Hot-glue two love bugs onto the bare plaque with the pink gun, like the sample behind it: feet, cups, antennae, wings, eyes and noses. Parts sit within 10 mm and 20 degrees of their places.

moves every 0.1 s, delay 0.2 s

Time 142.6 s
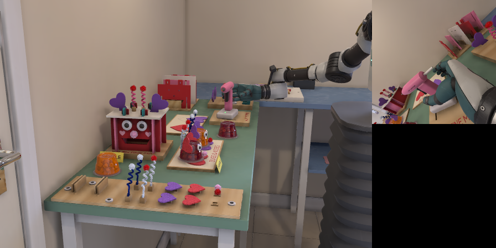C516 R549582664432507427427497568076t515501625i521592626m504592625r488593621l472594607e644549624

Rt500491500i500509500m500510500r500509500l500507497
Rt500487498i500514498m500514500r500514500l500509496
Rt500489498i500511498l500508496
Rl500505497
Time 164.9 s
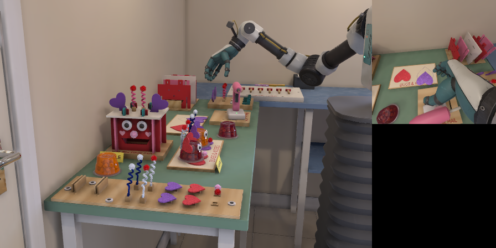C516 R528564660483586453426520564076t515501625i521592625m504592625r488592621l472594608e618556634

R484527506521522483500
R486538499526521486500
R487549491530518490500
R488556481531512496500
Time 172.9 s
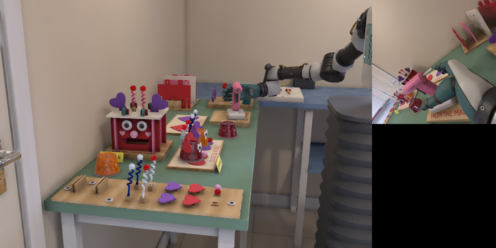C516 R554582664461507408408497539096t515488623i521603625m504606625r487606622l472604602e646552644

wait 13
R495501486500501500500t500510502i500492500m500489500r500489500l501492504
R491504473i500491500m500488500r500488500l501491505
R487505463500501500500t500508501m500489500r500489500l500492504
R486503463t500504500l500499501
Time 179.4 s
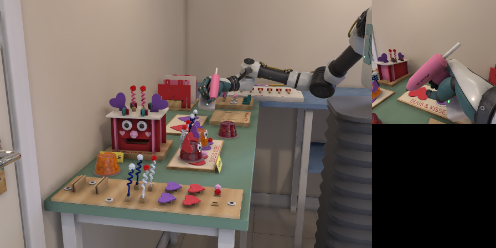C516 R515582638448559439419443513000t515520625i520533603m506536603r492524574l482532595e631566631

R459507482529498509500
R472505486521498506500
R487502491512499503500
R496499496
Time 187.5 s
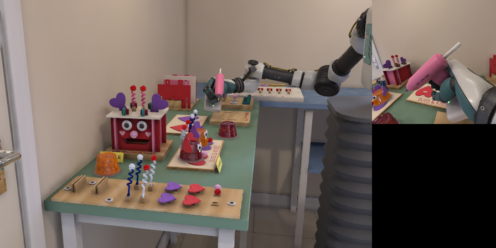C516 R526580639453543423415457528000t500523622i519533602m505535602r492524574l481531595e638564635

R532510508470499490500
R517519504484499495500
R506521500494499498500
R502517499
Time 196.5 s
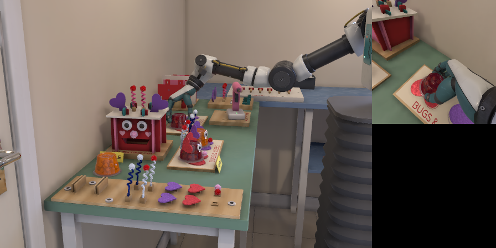C516 R493599620502594466400500495059t515510625i521582625m504584626r488578622l473578609e587554602

Rt500499500
Rm500499500
Ri500501500r500505500l500505500
Rl501504500
Rr500504499
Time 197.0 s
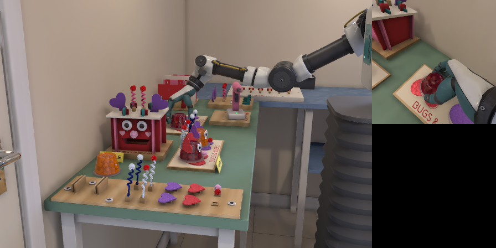C516 R493600620502594466400500495062t515508625i521584626m504586626r488581622l473582609e587555602

Rl500502500
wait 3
R501497498
hold
Rt500501500
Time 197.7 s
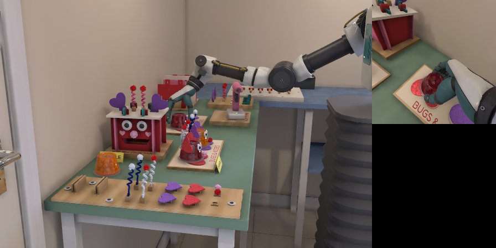C516 R493600620502594466400500495063t515508625i521585626m504586626r487586621l473588609e587555602

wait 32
Rt500504500i500495500m500495500r500495500l500495500
hold
Rt500499500i500495500m500500499r500495500l500495500
Rt500502500i500499500m501499499r500496500l500497500
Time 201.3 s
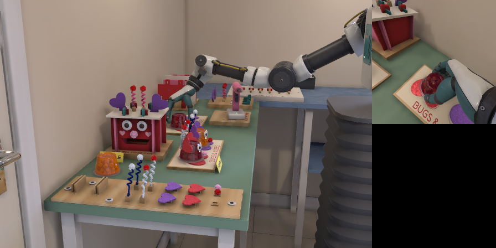C516 R493600620502594466400500495061t515509625i521584626m504585626r487585621l473586609e587555602

R502498499t500509499i499497499m501497499
Rt501517498i499493499m500495499r500498500
Rt501518498i500492499m500494499l500499500
Rt500518498i500490499m500492499r500497500l500498500
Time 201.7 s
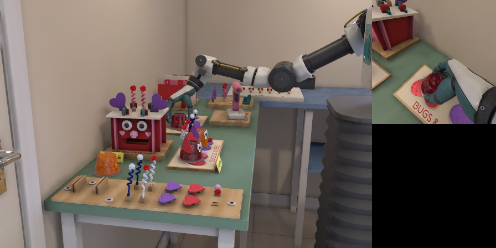C516 R493600620502594466400500495058t515510625i521582625m504585625r487579621l473581609e587555602

Ri500489499l500498500
hold
hold
hold
R501497499
hold
R501496499
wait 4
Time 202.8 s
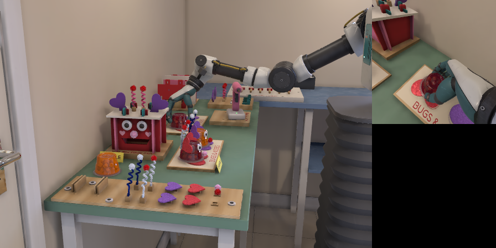C516 R493599620502594466400500495056t515511624i522580625m504584625r487578622l473578609e587555602

hold
hold
hold
R501498499
hold
hold
R501498498
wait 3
Rt500514499i499493500m500495500
Rt500505500i500498500m500498500r500499500
Rt500499500i500501500m500501500r500501500l500501500
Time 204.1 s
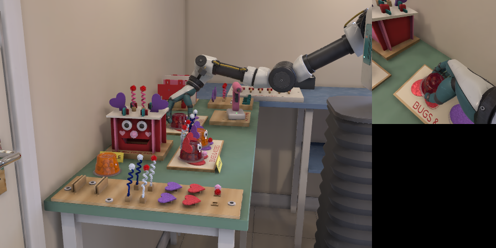C516 R493600620502594466400500495058t515510625i521581625m504584625r487578622l473578609e587555602

Rt500497500i500503500m500503500r500503500l500504500
Rt500495500i500505500m500505500r500506500l500505500
Rt500490500i500511500m500510500r500514500l500515498
Rt500492500i500509500m500506500
Rt500496500
R501497499
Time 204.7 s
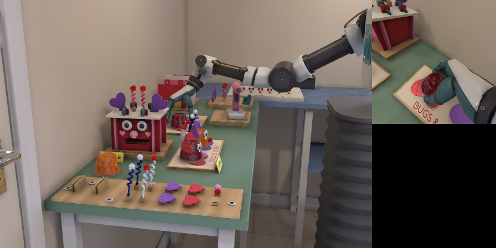C516 R493600620502594466400500495077t515501625i521592626m504593625r487591622l472593608e587555602

R501492499
R501485499
R501477499
R501474499
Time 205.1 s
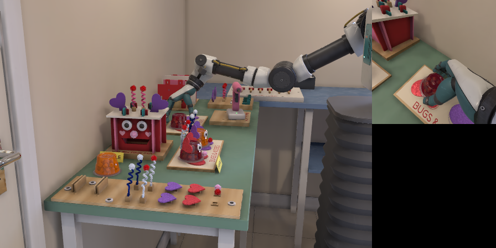C516 R493598620502594466400500495078t515500625i521593625m504593625r487593622l472595607e587555602

R502475499
R502481499
R501488499
hold
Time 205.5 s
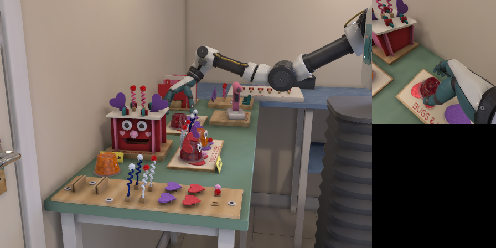C516 R493590620502594467400500495078t515500625i521593625m504593625r487593622l472595607e587554603

hold
hold
hold
R502492502507500502500l500499500
R504485505514500505500t500505500i499497500m500499500
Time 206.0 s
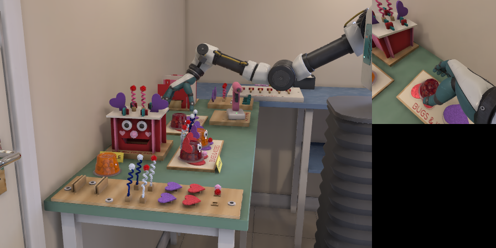C516 R493588620502594466400500495078t515500625i521593625m504593625r487593622l472595607e587554603

R507470509520503507500t500499500i499500500m501500500
R509458511520507508500t500505500i500497500m500498500
R508444511513512507500t500499500i500501500m500499500l500498501
R506440509503515505500r500499500
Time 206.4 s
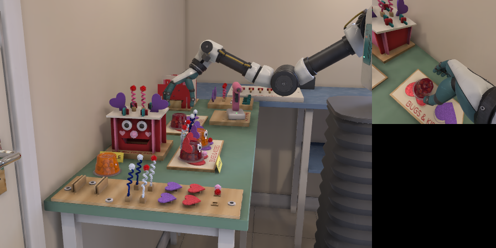C516 R494582624495599484400495497076t515502625i521592625m504593625r487593622l472594607e589558601

R503435508493518504500m500501500l500499501
R501436508485519503500l500501500
R501439509480518502500l500502499
R501445510478516501500
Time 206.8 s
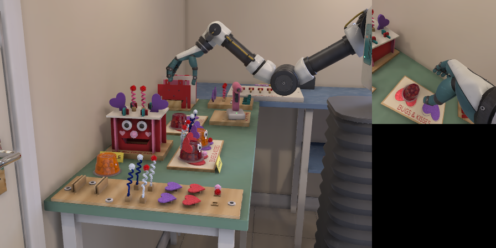C516 R496559628486598488402488517075t515502625i521592625m504592625r487593622l472592608e588557601

R502458509480512501500
R502471507485507501500
R502486503492503500500
R501493501497501500500
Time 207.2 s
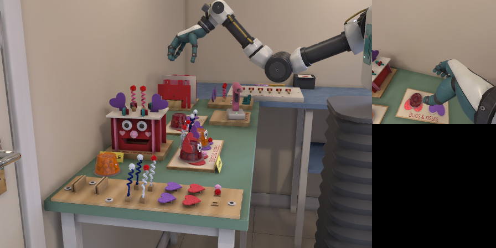C516 R496540631479591464408495539076t515502625i521592625m504592625r487593622l473591609e585546609

hold
hold
R501498498
B500502501
B502510506
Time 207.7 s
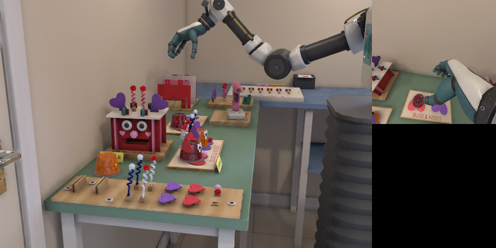C516 R496539632479590461408496540076t515502625i521592625m504592625r487593622l473591609e585544610

B504521512
B506533519
B507543524
B508552530
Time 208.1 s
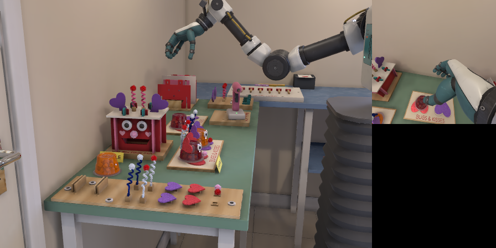C516 R490539621480590461407496537076t515502625i521592625m504592625r487593622l473591609e579545600

B509559534
B510565537
B510568539
B510571540
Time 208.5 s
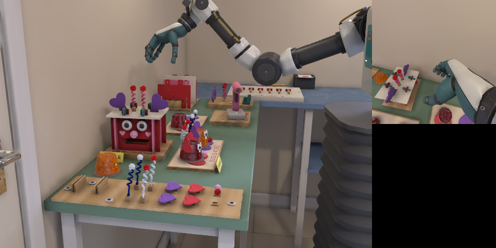C516 R474539583484590459404496528076t515502625i521592625m504592625r487593622l473591609e565545571

B510570541
B510567539
B509563536
B509558533
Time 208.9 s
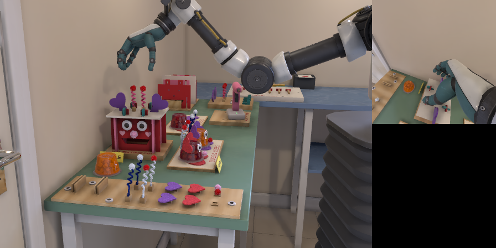C516 R461539540488590458402496518076t515502625i521592625m504592625r487593622l473591609e555545544

B508550529
B507540524
B505530517
B503518510
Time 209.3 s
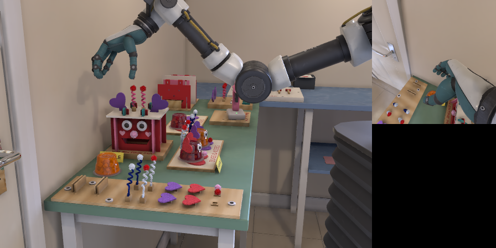C516 R454539502492590457401496509076t515502625i521592625m504592625r487593622l473591609e546545512

B501507504
hold
hold
hold
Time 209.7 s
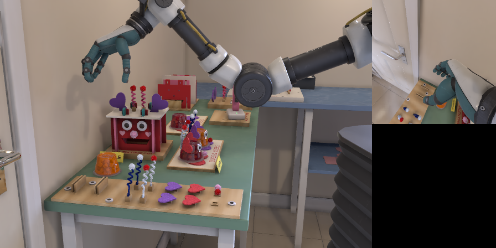C516 R452538491493590457400496507076t515502625i521592625m504592625r487593622l473591609e543545501

hold
hold
hold
hold
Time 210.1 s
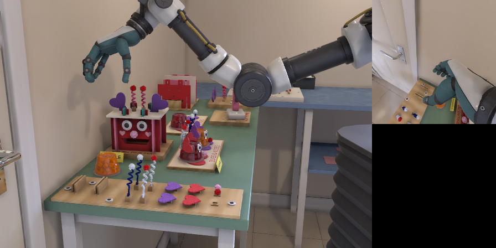C516 R452539492493590457400496507076t515502625i521592625m504592625r487593622l473591609e543545501

hold
R498510503506496502500
R495523506513491505500
R490540509520484508500
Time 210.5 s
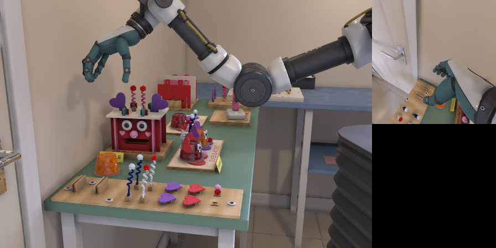C516 R452539492493591458400495505076t515502625i521592625m504592625r487593622l473591609e543545500

R488550512524479511500
R486557514526476512500
R487558516525475512500
R490556518524473511500
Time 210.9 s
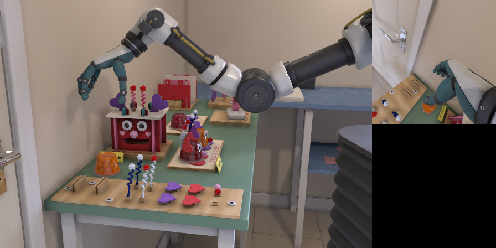C516 R447555497490597480403486482076t515502625i521592625m504593625r487593622l473591609e545548500

R495554522524472509500
R501546525524472506500
R506538526523475502500
R508528521519480501500
